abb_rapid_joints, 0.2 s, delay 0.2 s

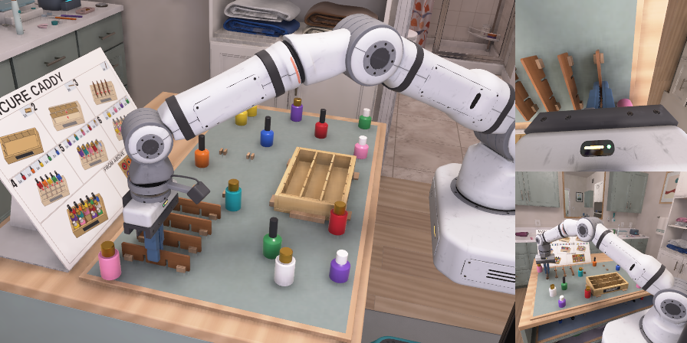R joints -33 59 55 0 66 34, 659 394 35, 0 0 -100, 1 100 0, 4. Torso joints 522. Base. Camera 336 1026 601, 20 -84 -50, -97 -25 4
MoveAbsJ [-33.3,59.0,54.6,0.0,66.4,33.8], vmax, fine, tool0;
g_MoveTo 3.7;
Set_torso [522.0];
Set_base [0.0,0.0,0.0];

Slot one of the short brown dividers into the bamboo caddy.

MoveAbsJ [-33.3,58.4,54.6,0.0,66.9,33.8], vmax, fine, tool0;
g_MoveTo 0.2;
